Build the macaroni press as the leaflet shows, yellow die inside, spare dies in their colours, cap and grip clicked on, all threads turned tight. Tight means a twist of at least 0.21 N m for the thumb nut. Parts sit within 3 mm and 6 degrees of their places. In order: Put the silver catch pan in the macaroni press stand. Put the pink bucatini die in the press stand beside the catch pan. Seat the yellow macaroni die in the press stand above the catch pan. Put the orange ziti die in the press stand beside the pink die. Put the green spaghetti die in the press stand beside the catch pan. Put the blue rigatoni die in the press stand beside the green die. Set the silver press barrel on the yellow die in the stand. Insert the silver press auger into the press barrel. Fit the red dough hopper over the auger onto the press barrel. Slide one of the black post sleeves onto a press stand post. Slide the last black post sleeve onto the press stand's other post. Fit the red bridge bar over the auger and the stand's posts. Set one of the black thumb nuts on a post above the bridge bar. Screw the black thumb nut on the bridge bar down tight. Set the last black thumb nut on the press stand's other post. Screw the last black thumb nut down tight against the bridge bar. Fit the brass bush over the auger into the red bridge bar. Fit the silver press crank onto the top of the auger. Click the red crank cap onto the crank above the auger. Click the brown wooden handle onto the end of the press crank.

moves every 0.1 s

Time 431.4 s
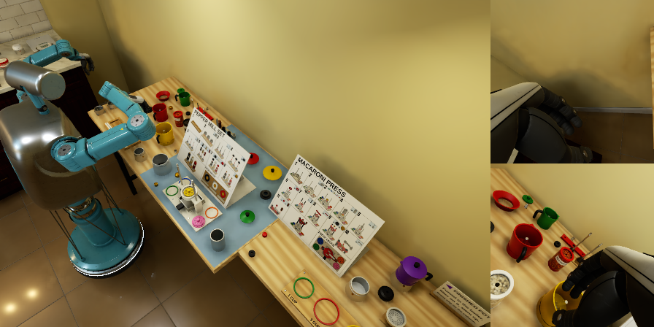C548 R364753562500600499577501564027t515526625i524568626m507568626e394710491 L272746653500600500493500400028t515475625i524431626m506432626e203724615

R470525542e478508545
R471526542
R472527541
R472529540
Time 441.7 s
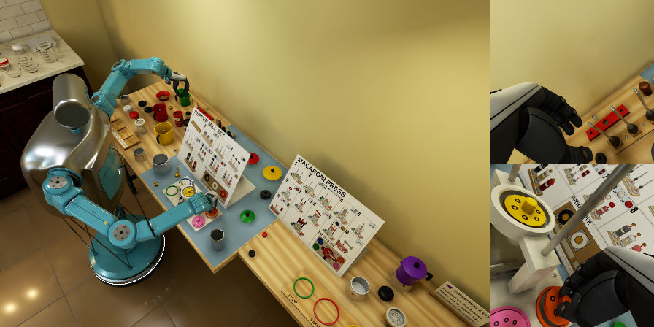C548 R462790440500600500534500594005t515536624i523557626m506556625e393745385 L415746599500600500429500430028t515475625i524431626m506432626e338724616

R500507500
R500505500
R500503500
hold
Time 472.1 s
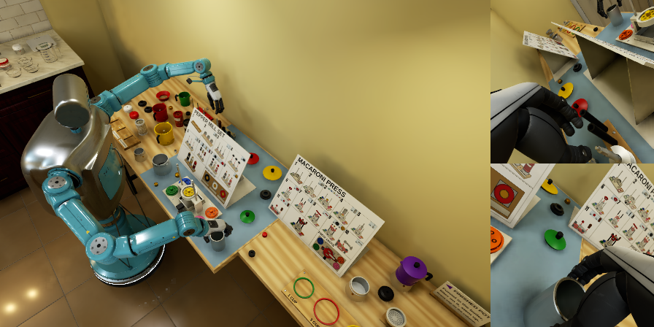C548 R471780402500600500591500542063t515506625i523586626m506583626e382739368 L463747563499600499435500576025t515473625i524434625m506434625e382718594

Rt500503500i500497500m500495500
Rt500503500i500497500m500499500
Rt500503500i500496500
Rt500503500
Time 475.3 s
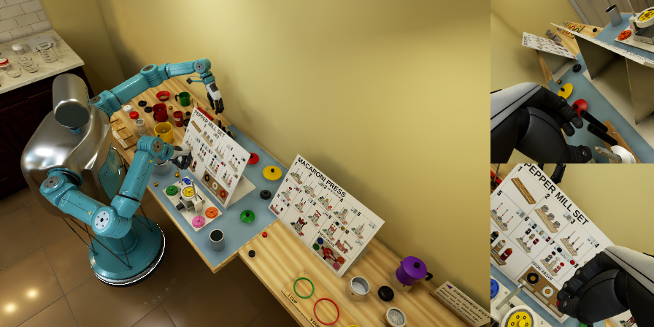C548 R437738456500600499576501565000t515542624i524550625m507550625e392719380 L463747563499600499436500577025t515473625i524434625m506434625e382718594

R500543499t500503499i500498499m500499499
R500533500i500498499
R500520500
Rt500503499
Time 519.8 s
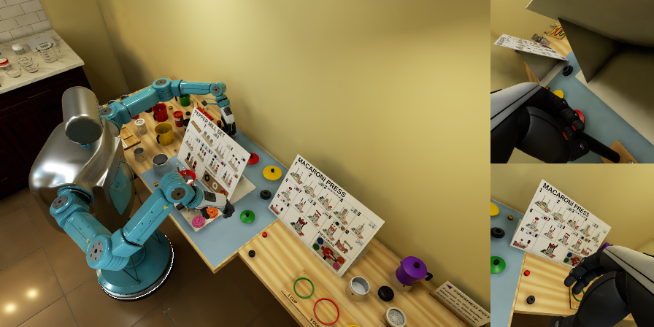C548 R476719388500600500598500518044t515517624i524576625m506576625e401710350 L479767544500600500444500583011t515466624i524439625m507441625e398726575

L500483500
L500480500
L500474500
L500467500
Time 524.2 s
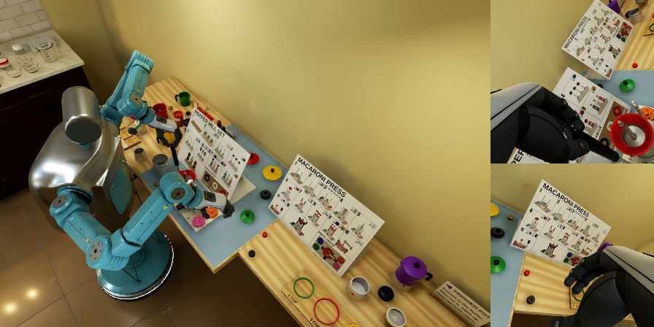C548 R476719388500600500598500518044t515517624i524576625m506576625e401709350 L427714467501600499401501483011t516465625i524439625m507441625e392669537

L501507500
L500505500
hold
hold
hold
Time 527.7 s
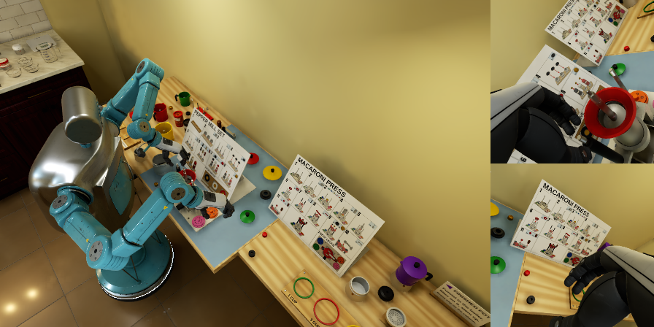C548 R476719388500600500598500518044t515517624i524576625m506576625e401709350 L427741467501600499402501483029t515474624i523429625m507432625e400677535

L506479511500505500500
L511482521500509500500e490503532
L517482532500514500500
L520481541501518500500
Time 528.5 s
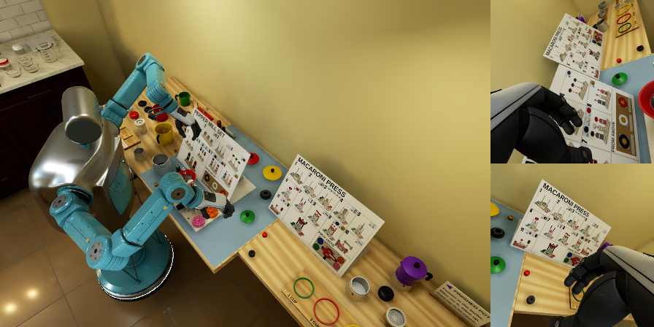C548 R476719388500600500598500518044t515517624i524576625m506576625e401709350 L441726494500600498403501523028t515474625i524431625m507431625e391690568

L523490545501520500500e486522526
L523492544501520500500e488520521
L523495545501520500500
L524498545501520499500
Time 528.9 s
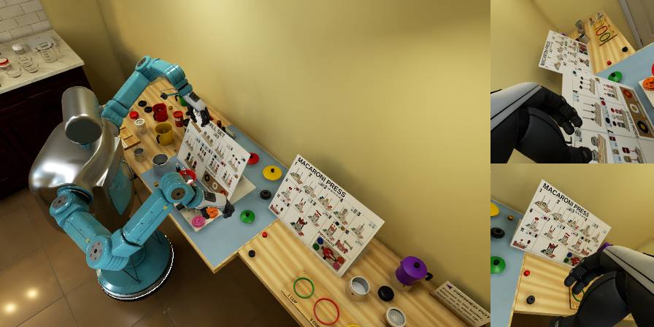C548 R476719388500600500598500518044t515517624i524576625m506576625e401710350 L451722513500600499413500550028t515474625i524431625m507431625e386699578

L524500545501520499500
L523504544501520499500
L522509544501520500500
L523516544501520500500
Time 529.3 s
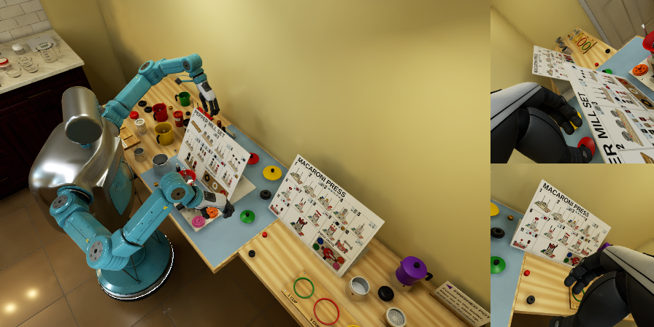C548 R476719388500600500598500517044t515517624i524576625m506576625e401710350 L461724531500600499431501572028t515474625i524431625m507431625e388705579

L523523543501520500500e513511493
L521532539501518499500e516511492
L517540533501515499500e514514494
L513548525501511499500
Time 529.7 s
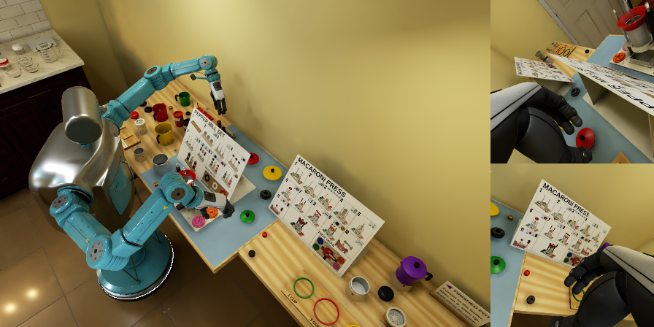C548 R476719388500600500598500517044t515517624i524576625m506576625e401710350 L469737548500600499452501587028t515474625i524431625m507431625e394711576

L508550516501507500500
L504545509501504500500
L502534504
L500521501
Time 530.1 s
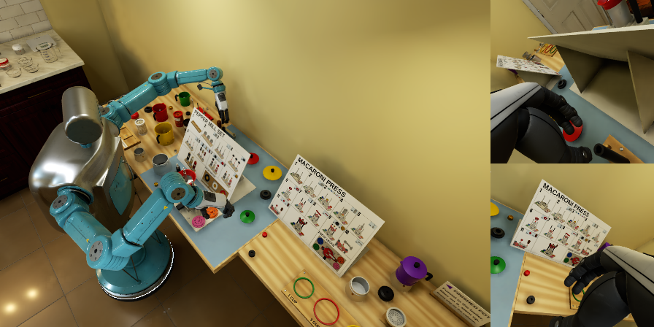C548 R476719388500600500598500518044t515517624i524576625m506576625e401709350 L472755552500600500458500591028t515474625i524431625m507431625e395719577

L500509500
L500502499
hold
hold
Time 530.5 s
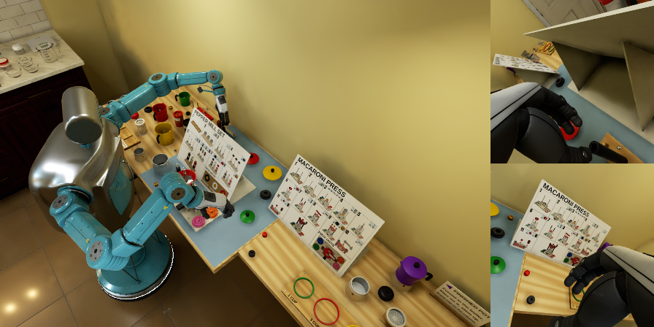C548 R476719388500600500598500518044t515517624i524576625m506576625e401709350 L472757552500600500458500591028t515474625i524431625m507431625e395720577

L500506500
L500512501
L500519501
L500521500t500496500i500502500m500503500e499506502
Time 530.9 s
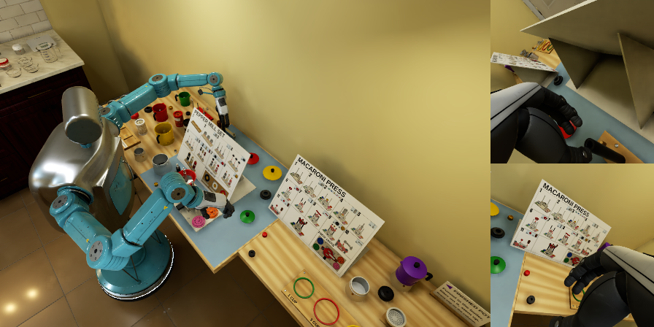C548 R476719388500600500598500518044t515517624i524576625m506576625e401709350 L472762552500600500458500591028t515474625i524431625m507431625e395722578

L500520500499500500500t500494500i500504500m500505500e497505502
L500515500m500505500
L500509500t500495500i500504500m500505500
L500503500t500495500i500504500m500505500
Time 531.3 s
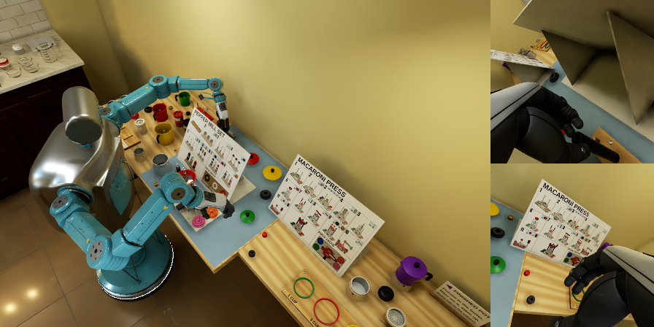C548 R476719388500600500598500517044t515517624i524576625m506576625e401710350 L472768552500600499458501591018t515469625i524435625m507437625e394724578

Lt500495500i500504500m500505500
Lt500495500i500504500m500505500
Lt500500499i500504500m500500499
Lt500500499i500504500
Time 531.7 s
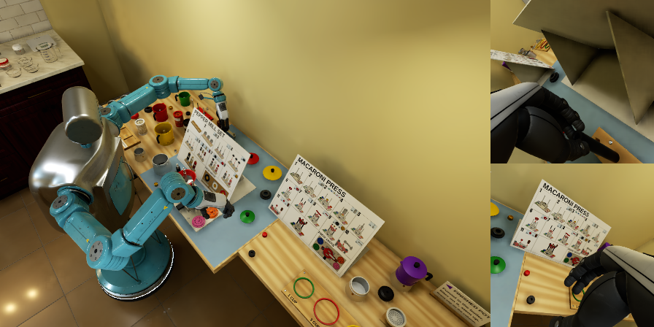C548 R476719388500600500598500518044t515517624i524576625m506576625e401710350 L472768552500600499458501591012t515466625i524440625m507440626e394724578

hold
Lt500493498i499500499m499504499
Lt501492499
L500497500i499500500
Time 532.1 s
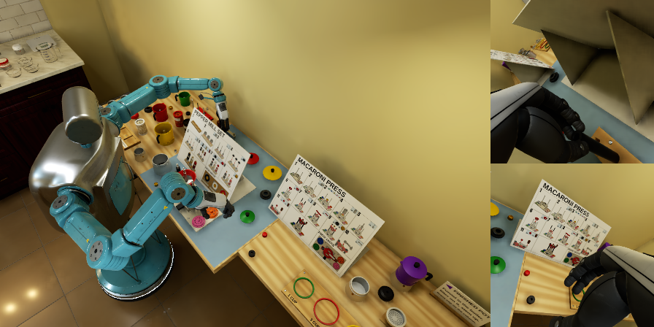C548 R476719388500600500598500518044t515517624i524576625m506576625e401710350 L472769552500600499458501591011t515465624i524440625m506440625e394724578

L500491500
L500484500t500495499i500503500
L500479500t499496499
L500472500
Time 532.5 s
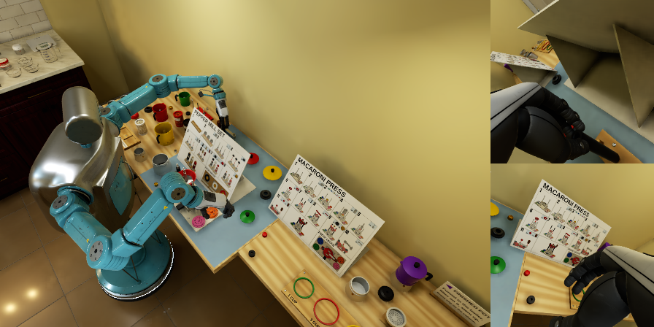C548 R476719388500600500598500518044t515517624i524576625m506576625e401710350 L472763552500600499458501591010t516465625i524440626m506440625e395722578

L500464500
L500455500
L500447499e506473489
L501442497500499500500e508471485
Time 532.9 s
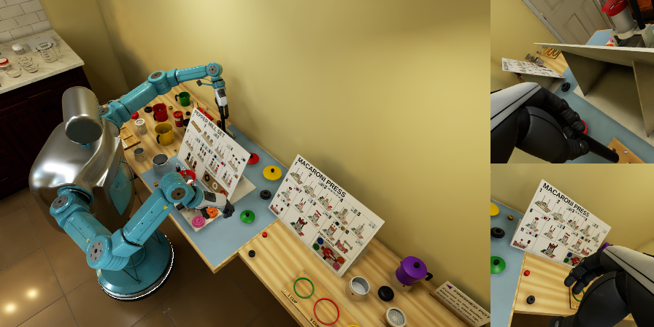C548 R476719388500600500598500517044t515517624i524576625m506576625e401710350 L472745552500600499458501591010t515465625i524440626m506440625e397714575

L501441494501497500500t499495498i499502499m500504499e509471482
L502444488501495500500e509472480
L503446481500493500500t500494498e508470478
L504449473500490500500
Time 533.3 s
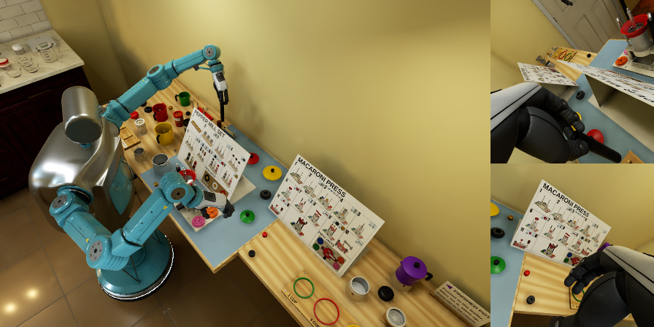C548 R476719388500600500598500517044t515517624i524576625m506576625e401709350 L473721548500600499452501588010t515465625i524441625m506440626e400702567

L505453466500487500500
L505459460500485500500m500504498
L504465455500482500500
L502471451500481500500
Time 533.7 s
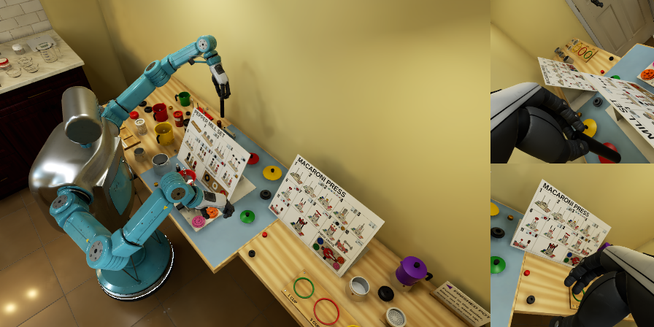C548 R476719388500600500598500517044t515517624i524576625m506576625e401709350 L474703532500600500434500575010t515465625i524441625m506440625e401692558

L500477450500480500500e496480486
L498483450500480500500e495480485
L497488450500479500500e496482483
L495492450499479500500e497483482
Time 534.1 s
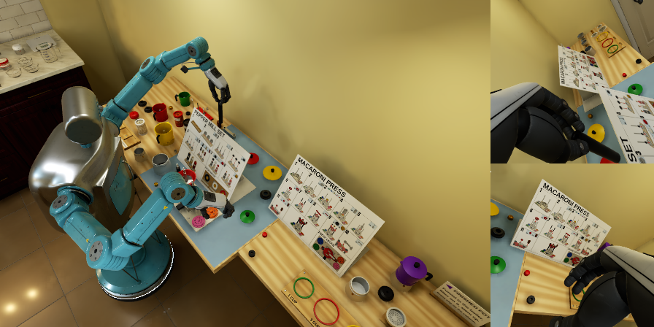C548 R476719388500600500598500517044t515517624i524576625m506576625e401710350 L474695511500600501415500553010t515465625i524441625m506440625e400684551

L493494451499480500500e496483480
L490497451499480499500e496482477
L488499451500480499500
L486502452500480500500
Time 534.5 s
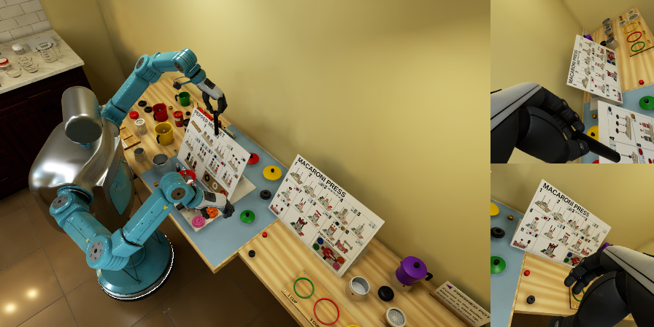C548 R476719388500600500598500517044t515517624i524576625m506576625e401709350 L470694490500600500404500527010t515465625i524441625m506440625e398676541

L484503453499479500500
L482505454499479500500
L480507454499480500500e492485459
L478510454500480500500
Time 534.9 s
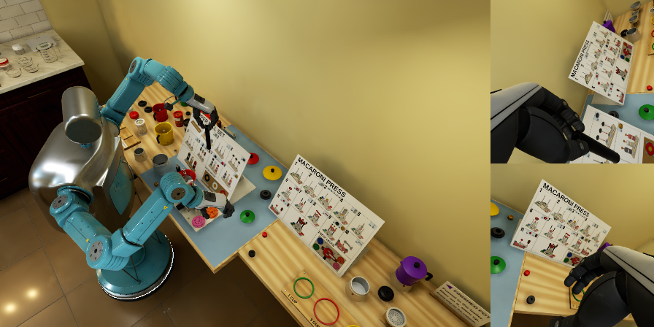C548 R476719388500600500598500517044t515517624i524576625m506576625e401709350 L462696471500600500400500497010t515465625i524441625m506440625e396671526

L476510455500479500500
L474513456500480500500
L474515458499481500500e501506458
L476515464499484500500e507513465
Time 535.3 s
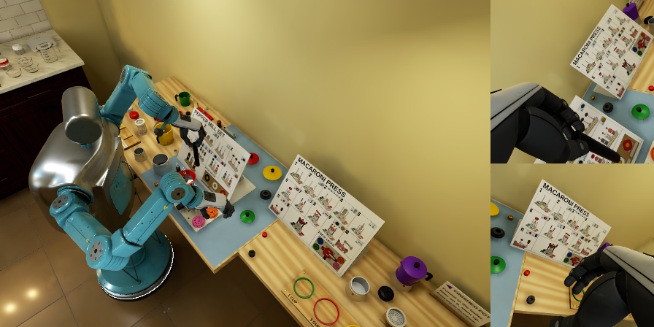C548 R476719388500600500598500517044t515517624i524576625m506576625e401709350 L451701452500600500405500469010t515465625i524441625m506440625e393669508

L483515475500488500500e508514475
L490511486500493500500e506509485
L496505494
hold
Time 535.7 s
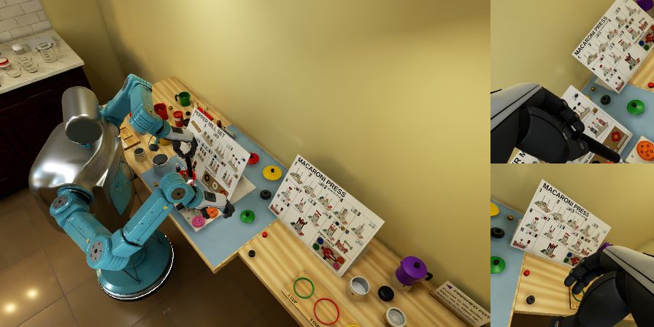C548 R476719388500600500598500518044t515517624i524576625m506576625e401709350 L446706445501600500409501458010t515465625i524441625m506440625e396673501

hold
hold
L499511501501499500500e506505503
L499520501502499499500e511509505
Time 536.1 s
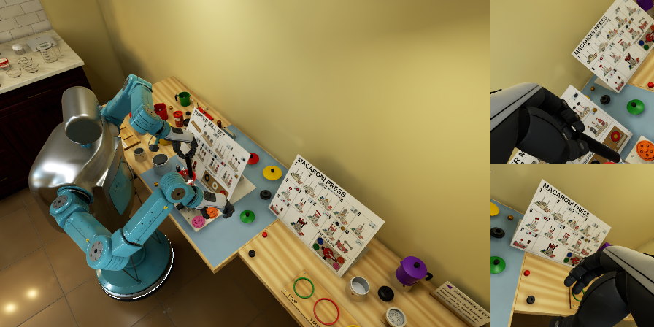C548 R476719388500600500598500518044t515517624i524576625m506576625e401709350 L446707445501600500409501458010t515465625i524441625m506440625e397674501

L500519500e510508504
L500513499
L499509500
L500507500
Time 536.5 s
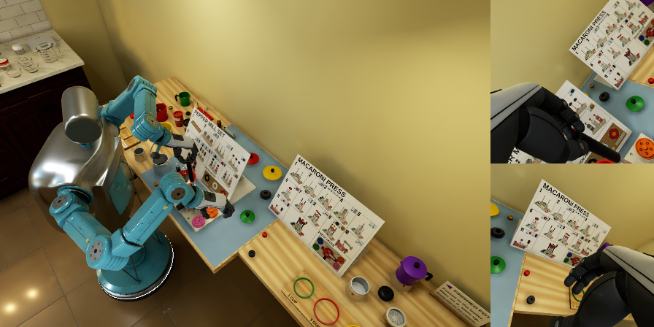C548 R476719388500600500598500518044t515517624i524576625m506576625e401709350 L446714445501600502410502457010t515465625i524441625m506440625e400677502

L501506500
L500507500
hold
hold
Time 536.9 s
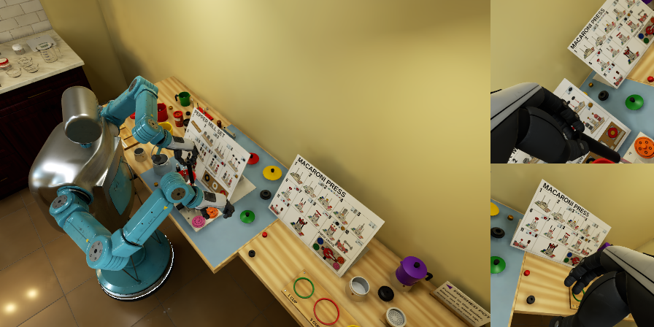C548 R476719388500600500598500517044t515517624i524576625m506576625e401709350 L446716445501600502410502457010t515465625i524441625m506440625e401677503

hold
L500508500
L500517500
L500528500
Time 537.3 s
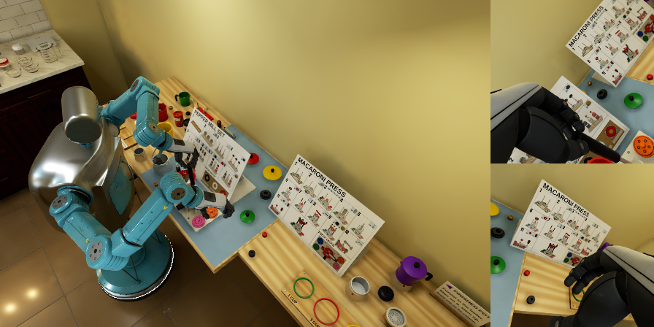C548 R476719388500600500598500518044t515517624i524576625m506576625e401709350 L446721445501600501410502457010t515465625i524441625m506440625e402678503

L500535500e515517505
L500540500e517521504
L500541500e517523503
L500540500e516524503
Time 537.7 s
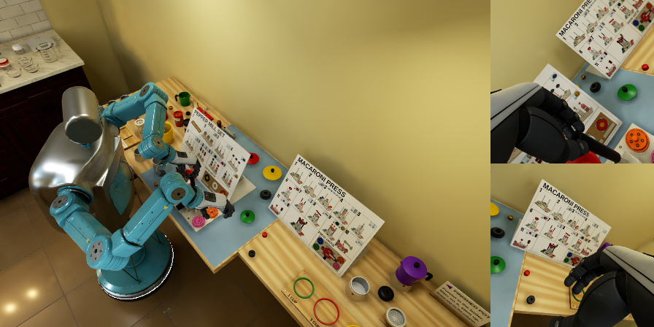C548 R476719388500600500598500518044t515517624i524576625m506576625e401709350 L446738445501600502410502457010t515465625i524441625m506440625e408686505

L500538500e515524502
L500531500e512521501
L500522500e510519501
L500512500e506513501
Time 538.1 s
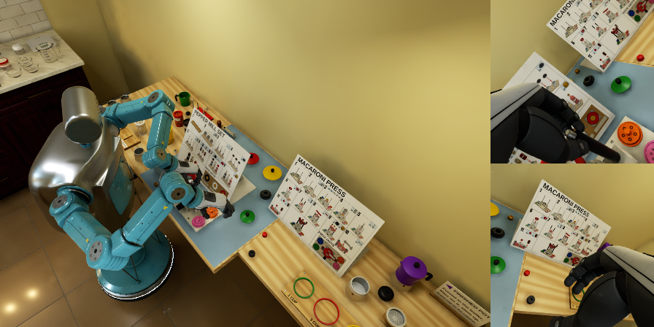C548 R476719388500600500598500518044t515517624i524576625m506576625e401709350 L446749445501600502410502457010t515465625i524441625m506441625e413695506

Le503507500
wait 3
Lt500497499i500501499m500502499
Lt499500500i500501500m500501500
Lt500501500i500499500m500499500
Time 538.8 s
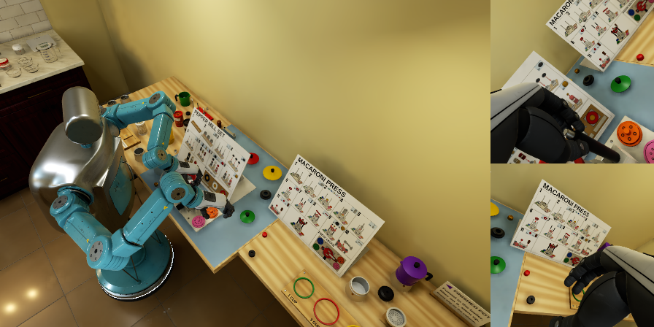C548 R476719388500600500598500518044t515517624i524576625m506576625e401710350 L446749445501600502410502457011t515466625i524441625m506440625e414697506

Lt500502500i500498500m500498500
Lt500502500i500497500m500497500
Lt500503500i500496500m500497500
Lt500506500i500494500m500494500
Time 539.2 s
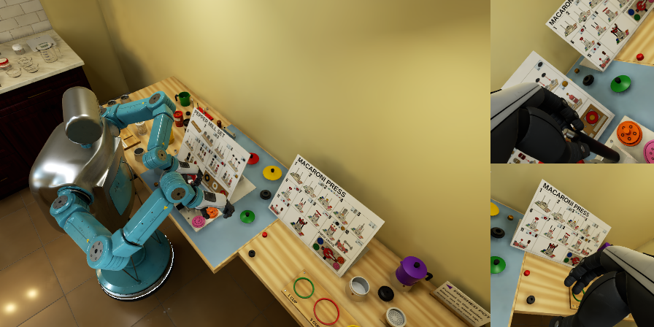C548 R476719388500600500598500518044t515517624i524576625m506576625e401710350 L446750445501600502410502457017t515469625i524437625m506437625e414697506

Li500496500m500496500
Lm500497500
hold
L500495500
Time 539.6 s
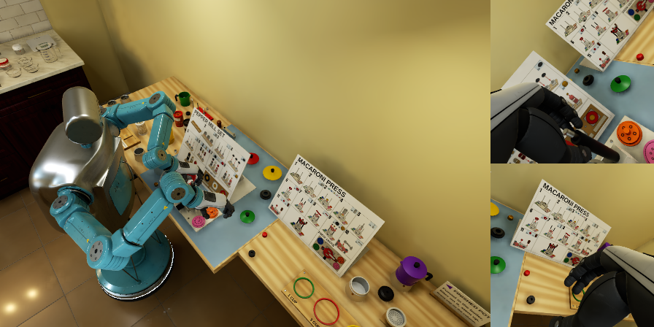C548 R476719388500600500598500518044t515517624i524576625m506576625e401710350 L446750445501600502410502457025t515474625i524434625m506433625e414697506

L500486500
L500475501t500504499i500495500m500495500
L500466502t500508499i500491500m500491500
L499464507t500507500
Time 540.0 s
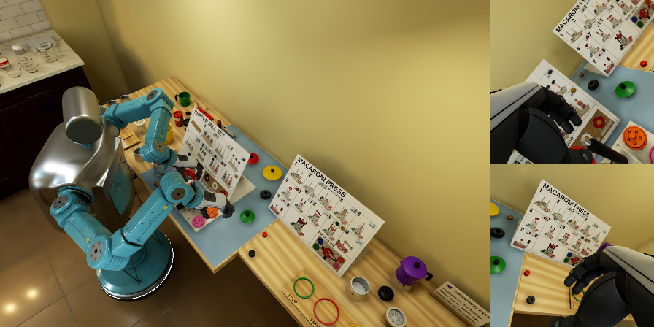C548 R476719388500600500598500518044t515517624i524576625m506576625e401710350 L446738445501600501410502457036t515478624i524428625m506427625e412693506

L498467515e491479512
L498472526500499499500e486471523
L496475539500498499500e482468534
L495478549e484476544
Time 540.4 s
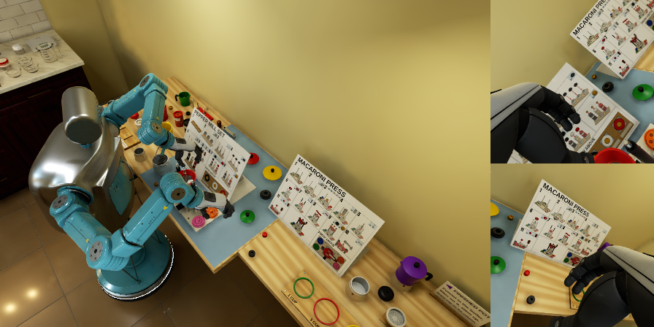C548 R476719388500600500598500518044t515517624i524576625m506576625e401710350 L445727458503600501410503456042t515481625i524425625m506424625e407682516

L495482554501498500500e489488549
L495486555501497500500e493499550
L494489556501497500500e491503550
L495492556501497500500e487504550
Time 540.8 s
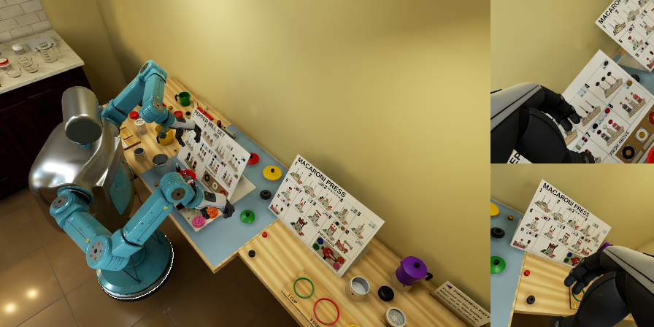C548 R476719388500600500598500518044t515517624i524576625m506576625e401710350 L443721481503600502412504453042t515481625i524425625m506424625e403680537

L495494556e483505549
L494496557500498500500e481509549
L494498557500497500500e479512547
L495499557501497500500e477514544
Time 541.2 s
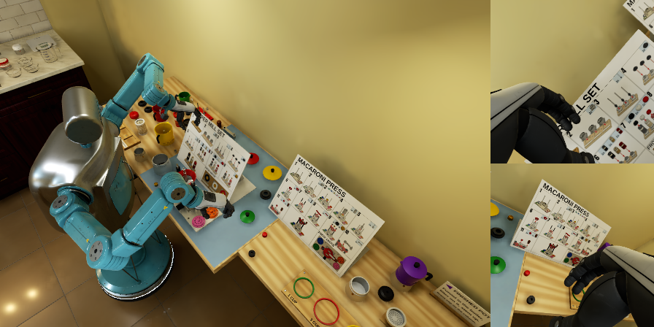C548 R476719388500600500598500518044t515517624i524576625m506576625e401710350 L441720505504600502414504450042t515481625i524425625m506424625e395684558

L495500557501497500500e475516542
L494501557
L494503556501498499500
L494505556501497499500
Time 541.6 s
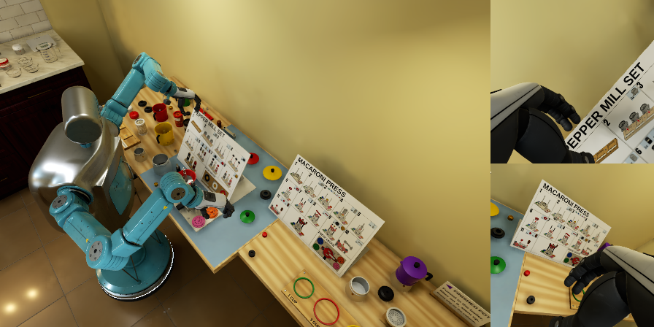C548 R476719388500600500598500518044t515517624i524576625m506576625e401709350 L438721529505600503415505447042t515481625i524425625m506424625e384692575

L495506556501497500500
L495507557501497500500
L494509556
L494510556501498500500
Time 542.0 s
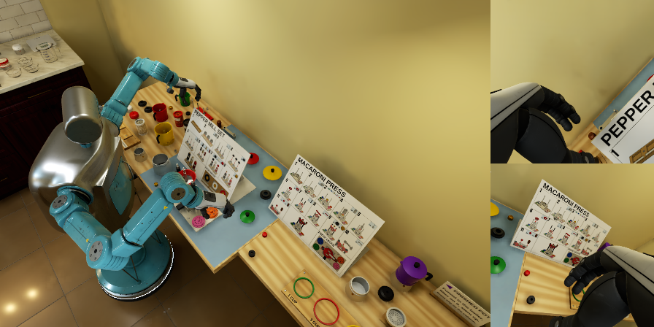C548 R476719388500600500598500518044t515517624i524576625m506576625e401709350 L436724553504600503417506444042t515481625i524425625m506424625e372705588

L495511555501497499500
L495513555
L494516555500498500500
L494518554500497500500
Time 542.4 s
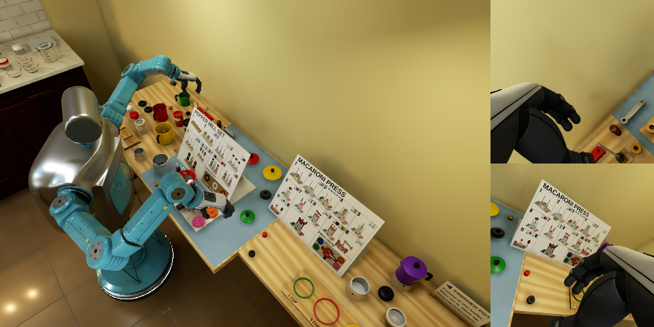C548 R476719388500600500598500518044t515517624i524576625m506576625e401709350 L434730576505600503419506442042t515481625i524425625m506424625e359717594

L495519553501497499500
L495521552501498499500
L495524551501498500500
L495528550501498500500e480521500
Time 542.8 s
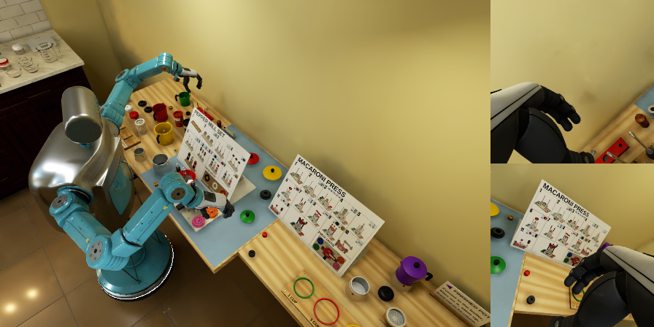C548 R476719388500600500598500518044t515517624i524576625m506576625e401709350 L432739598505600504421507439042t515481625i524425625m506424625e348726596

L495531548501498499500
L496535545500498499500
L496537542500498499500
L496542537e488514497
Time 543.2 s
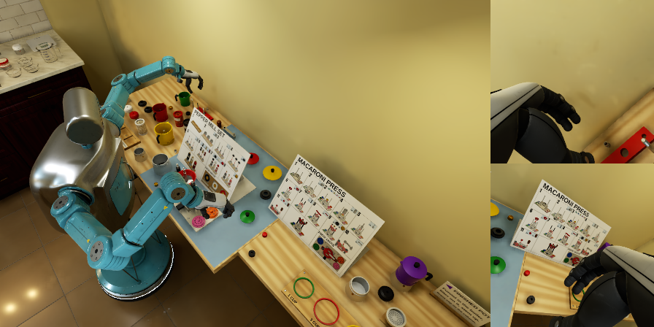C548 R476719388500600500598500518044t515517624i524576625m506576625e401710350 L430754616506600505423507437042t515481625i524425625m506424625e341732595

L497546532501498500500e489515497
L498549525
L498550518
L498546511
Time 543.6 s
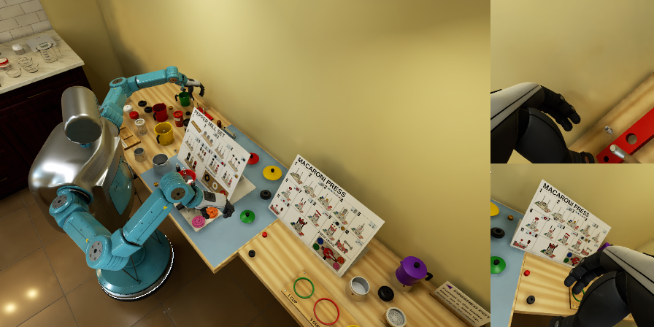C548 R476719388500600500598500518044t515517624i524576625m506576625e401709350 L429775626505600505424507436042t515481625i524425625m506424625e337737594

L500534506500500499500
L500521502
L500509500
hold
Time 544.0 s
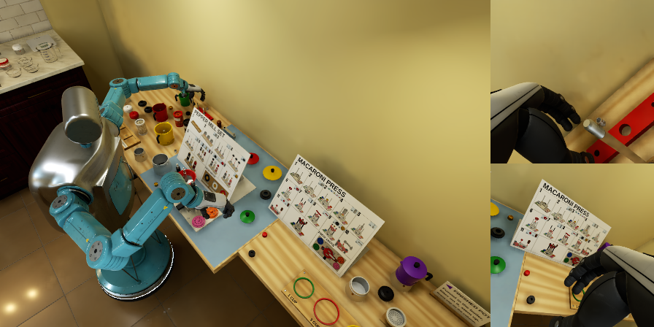C548 R476719388500600500598500517044t515517624i524576625m506576625e401709350 L429782627506600505424508436042t515481625i524425625m506424625e336737594

hold
L500507500
L501516500499500501500e503503500
L501523501e506501501
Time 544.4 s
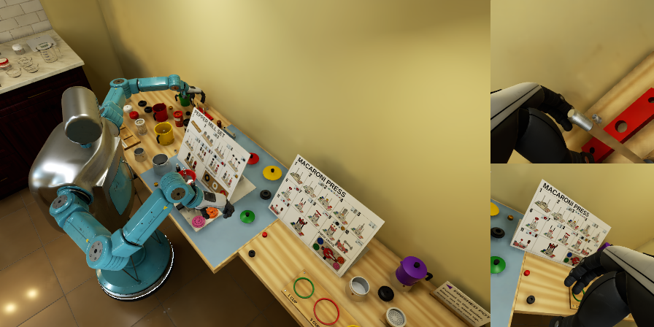C548 R476719388500600500598500517044t515517624i524576625m506576625e401709350 L430787627505600504424507436042t515481625i524425625m506424625e337737594

L501526501499500501500t501495500i500502500m500503500e504496501
L500524500499500501500t501493500i500504500m500505500e506492502
L500519500e504494501
L501510500t500495500i500504500m500505500e503496501
